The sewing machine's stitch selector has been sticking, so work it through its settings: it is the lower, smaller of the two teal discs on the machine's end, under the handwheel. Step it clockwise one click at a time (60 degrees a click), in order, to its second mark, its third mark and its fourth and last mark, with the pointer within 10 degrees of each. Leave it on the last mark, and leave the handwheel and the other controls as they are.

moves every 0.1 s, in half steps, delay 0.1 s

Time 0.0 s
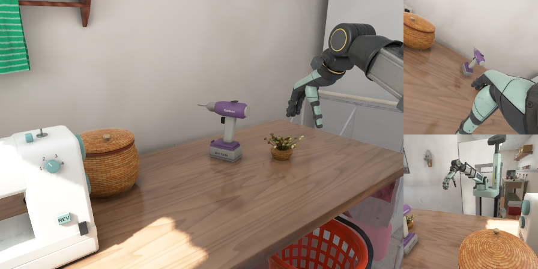C519 R570553440500600500465500594096t515488623i521606624m504606625r487607622e590512393

hold
R488502499501498504500t500503501i500497501m500496500r500496500
R466508496499494510500t500507501i500493501m500493500r500493500
R434518491500488521500t500510501i500490501m500490500r500490500
R401526488499484531500t500511500i500490500m500489500r500490500
R381532487500480537500t500505500i500497500m500495500r500494500
R370532488499480539500t500512501i500494501m500497500r500494500
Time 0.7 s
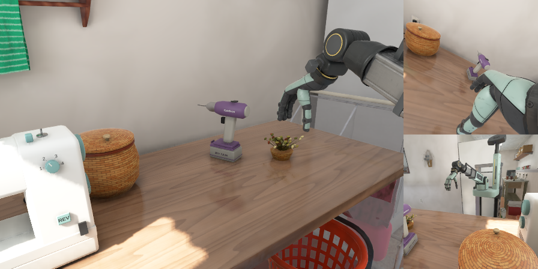C519 R560556439490600500460496592082t515498624i521595626m504596625r488596622e587515393

R368534487501480540500t500502500i500499500m500499500r500499500
R368534487502482538500t500502500i500497500m500496500r500497500
R366536487502482538500i500499499
R366536489500480537500t500511500i500496500m500497500
R366536489500480537500t501525498i500489500m500494499
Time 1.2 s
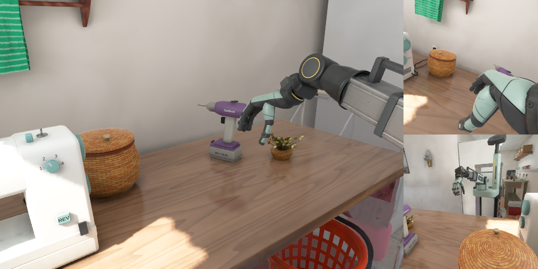C519 R532563436464593497450484585071t515504625i521590626m504590625r488590622e576527393

R368536489500480537500t500502500i500497500m500498500
R366536489500482537500t500489500i500503500m500501500
R366536489500482537500
R365536491499482539500
R366538489501480540500
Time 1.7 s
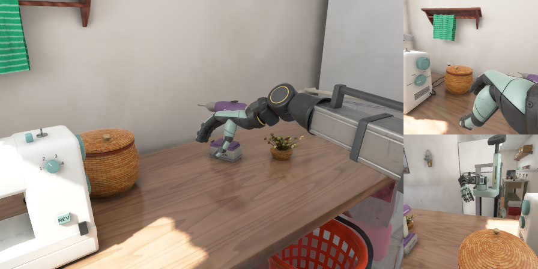C519 R502570433442581490445470578067t515507625i521588626m504589625r488590622e562542397

R366538489501480542500
R366538489501478542500
R366538489501478542500
R370538488500478544500
R375536487500478544500
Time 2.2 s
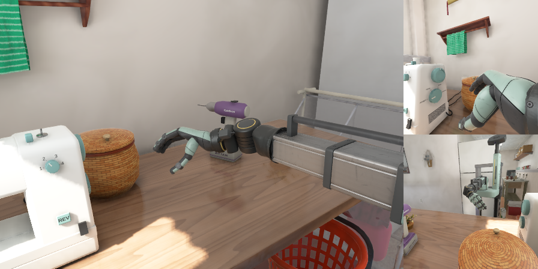C519 R473577430424561480444453569070t515504625i521589626m504589625r488590622e543560403

R384534485499478546500
R396532487500478544500
R406530486499478546500
R425524487501478542500
R441520487500480537500
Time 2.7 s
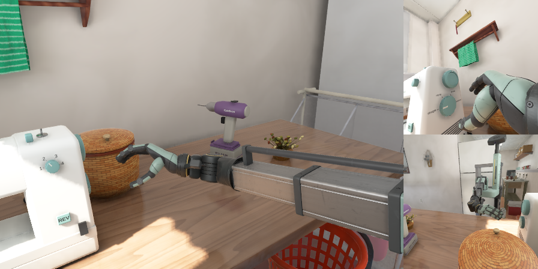C519 R448584426412535467452436560070t515504625i521589626m504589625r488590622e522581411

R460514488499484531500
R474510490499488525500
R485504494499492516500
R492502498499494510500
hold
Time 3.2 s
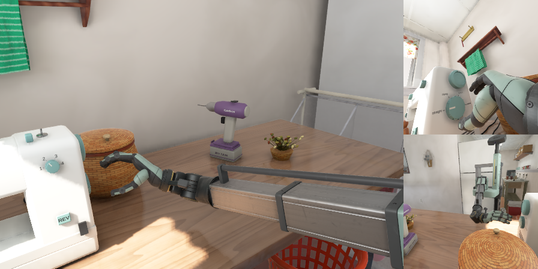C519 R439587423411516457461426555070t515504625i521589626m504589625r488590622e510595415

hold
R502498501
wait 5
R502496501
hold
hold
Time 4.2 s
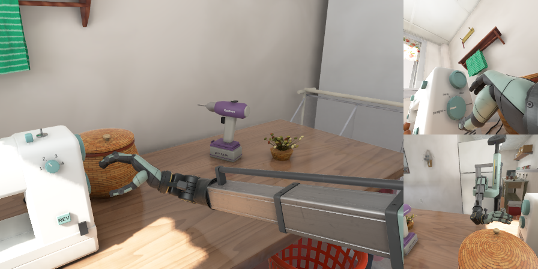C519 R438587423412514456461426554070t515504625i521589626m504589625r488590622e509596416

hold
R487496494
R472496488
R457494477
R452496472500502500500
R456496471
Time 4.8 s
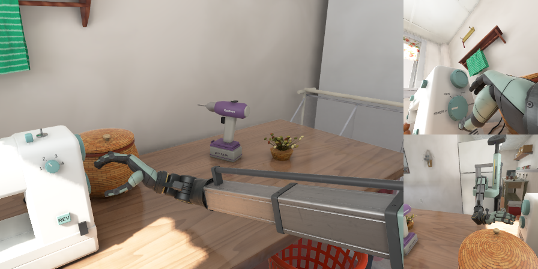C519 R435586421411514456461426555070t515504625i521589626m504589625r488590622e506596414

R467498478
R479498486
R490498493
hold
R500498500
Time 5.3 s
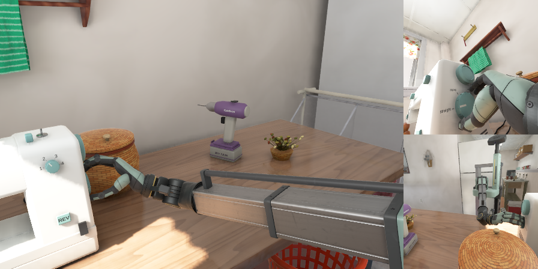C519 R427586417411514456462426555070t515504625i521589626m504589625r488590622e500595410

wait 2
Rt500503500i500498500m500496501r500497500
Rt500506500i500495500m500493500r500493500
Rt500509500i500491500m500490500r500490500
R500498500t500510500i500490500m500495500r500494500
Rt500503500i500496500m500495500r500495500
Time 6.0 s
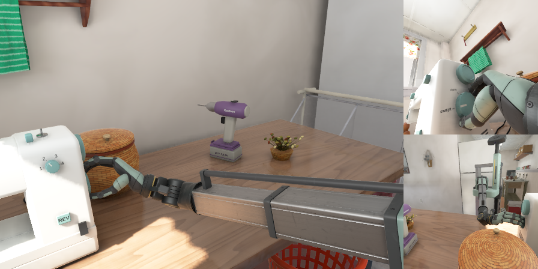C519 R427586417411514456461426555058t515510625i521584626m504582625r488583622e500595410

R498498499496500499500t500499500m500499500r500495500
R500498500486498492500t501515498i500492499m500496499r500495500
R499498502471496484500t502532493i500483497m500492498
R499498502449494473500t504543488i499476495m500488497
R499498504433494464500t504539489i499477495
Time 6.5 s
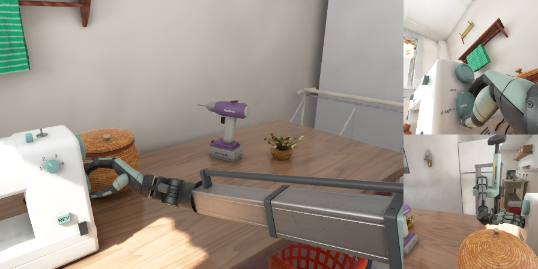C519 R427586417412514454458431559051t514513624i521579625m504578625r488576622e500594409

R499498504423494457500i499476495m501487498r500497500
R499498504419496456500t504532492i499479496m501489498r500496500
R499498504417498455500t504526495i499483497m501491498
R499498502418500458500t504519497i498487498m500493499
R499498502429500463500t504514498i499490499m500495499
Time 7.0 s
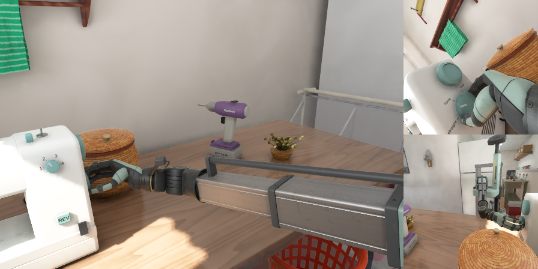C519 R427587417418511444443485581050t514514624i522579625m504578625r488572622e502584407

R499498502446502472500t504511499i499492499
R500498500467502484500t503510499i499493499m501496499
R500496500483502493500t503514499i499491499
R500496500494500498500t503521497i500488498m501494499
Rt503524496i500486498m501493499
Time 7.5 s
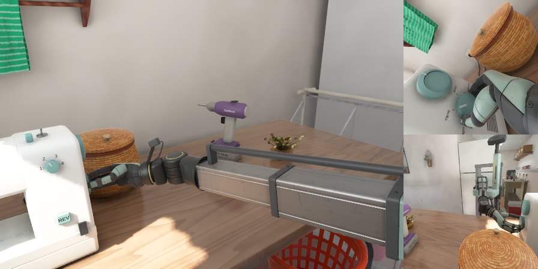C519 R427587417419505442445525579051t515512624i520579625m503577625r488572622e502577407

Rt504525496i500485498
R500496500498500499500t504524496i499486498
R500496500487500494500t504523496
R500496500471500485500t504522496i499487498
R501498498449502475500t504521497i500487498
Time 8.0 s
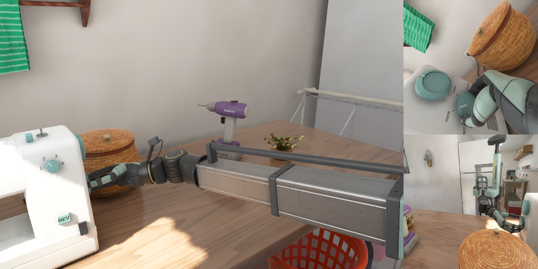C519 R427587417419505442445530578050t514513624i521579625m504577625r488572622e502576407

R501498498433504466500
R501498498422508459500t504520497i500488498
R501496498420508454500
R501496498420510452500
R501496498422510453500
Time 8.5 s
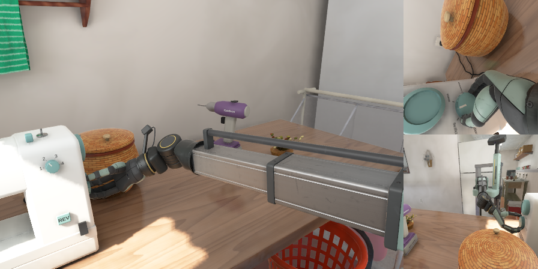C519 R427587417417498445463576553050t514513624i521579625m504578625r488572622e500568410

R501496498434510460500
R499496498449508469500
R498496499468506480500
R498494499484502491500
hold
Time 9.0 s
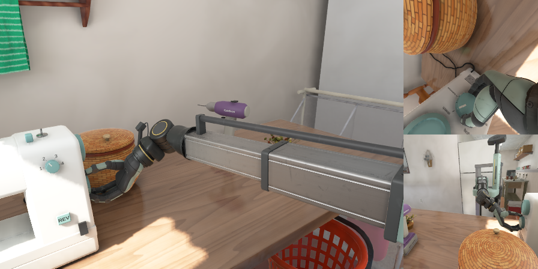C519 R427587417413498451487597520050t515513624i521579625m504578625r488572622e495561415

hold
R498496499487502494500
R498494499473504484500
R498494499452508470500
R498494499439510458500
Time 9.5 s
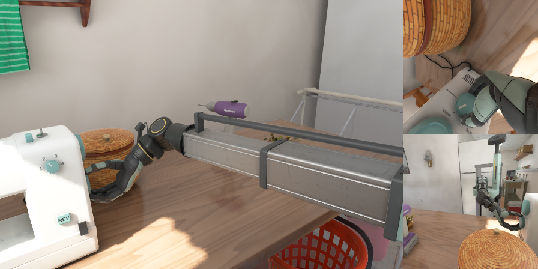C519 R427587417412499453493599511050t514514624i521579625m504578625r488572622e494560417

R499492498431512451500t505519497i499487498
R498492499428512446500
R498492499427512444500
R496492501431512445500
R498492499448508458500
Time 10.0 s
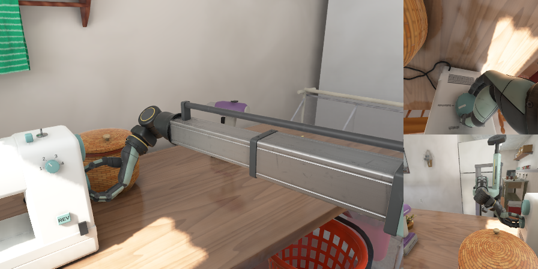C519 R428587416410511459528588461050t516514624i521579625m504578625r488572622e486555426

R498494499469504477500
hold
hold
R498498499498500501500
hold
Rt501520497
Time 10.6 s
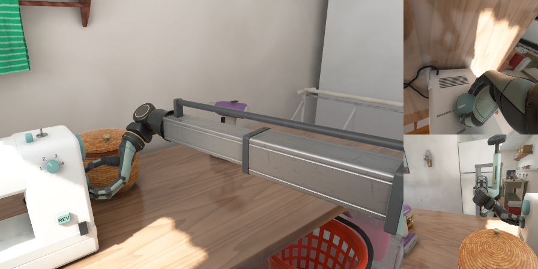C519 R428586416411517459539574445050t517514624i521579625m504578625r488572622e481554432

Rt501515498i499490499m501494499
Rt500505500i500497500m500498500
Rt500499500i500501500m500501500
Rr500501500
Rt500499500i500501500m500501500r500502500
Rm500501500
R501498502t500497500i500502500m500503500r500504500
R512498510t500494500i500507500m500507500r500508500
R526498520t499492500i500511500m501511500r500512501
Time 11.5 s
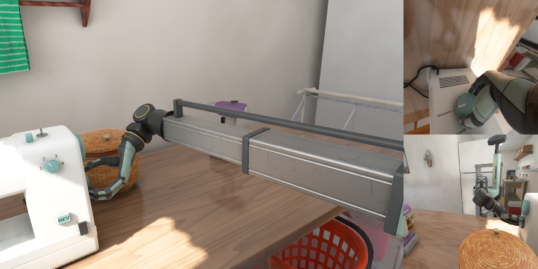C519 R427586416410516459539574445057t517510624i521582625m503582625r488575622e481555432

R550498535t499491500i500511500m501510500r500518500
R568498546t499490500i500510500m500510500r500517500
R578498556t499489500i500509500m500509500r500515499
R574498553t499489499i500509499m500510500r500511499
R559498542t500491499i500507499m500509500r500510500
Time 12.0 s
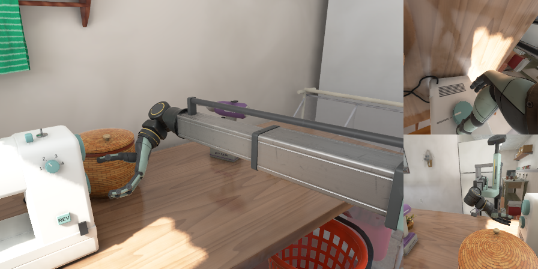C519 R439586425410516459539574445090t515494625i521600626m504599625r488599622e490555438

R540498528r500506500
R523498515m500503500
hold
R503496503502500501500
hold
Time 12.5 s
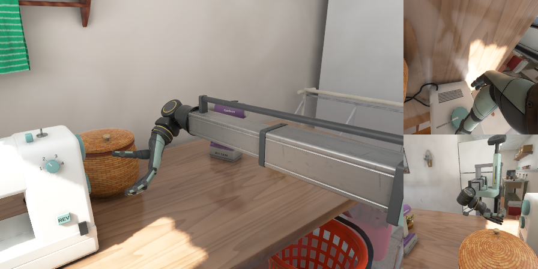C519 R446586429410516459539574445096t516488623i521605624m504606626r487607622e497555444

hold
hold
hold
hold
hold
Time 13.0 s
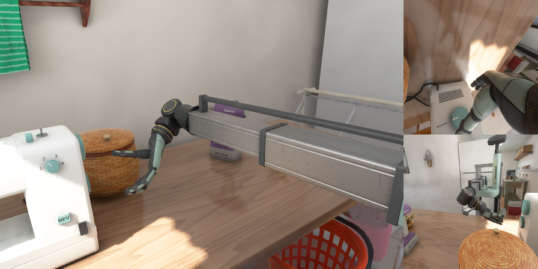C519 R446586429410516459538575446096t515488623i521605624m504606626r487607622e497554443

hold
hold
hold
hold
hold
